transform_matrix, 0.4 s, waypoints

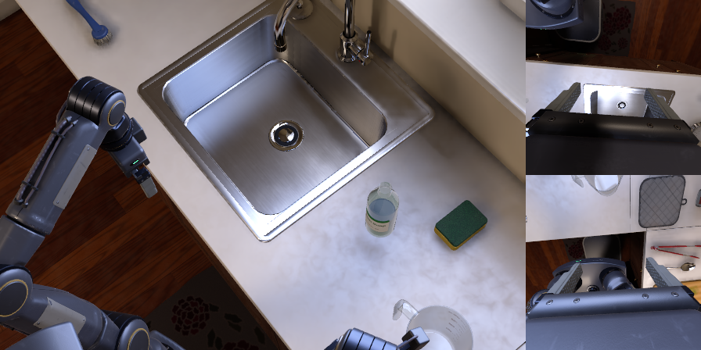R 336 -170 363, 0 0 -100, 0 -100 0, 110. L 275 386 337, 0 0 -100, 0 100 0, 110. Camera 188 -294 1523, 20 39 -90, 79 -60 -9
right matrix: 1.000 0.000 -0.001 0.336 0.000 -1.000 0.000 -0.170 -0.001 0.000 -1.000 0.363; gripper: 0.110
left matrix: -1.000 0.000 -0.001 0.275 0.000 1.000 0.000 0.386 0.001 0.000 -1.000 0.337; gripper: 0.110

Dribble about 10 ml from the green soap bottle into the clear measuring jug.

left matrix: -0.999 -0.036 -0.020 0.283 -0.035 0.999 -0.032 0.381 0.021 -0.032 -0.999 0.335
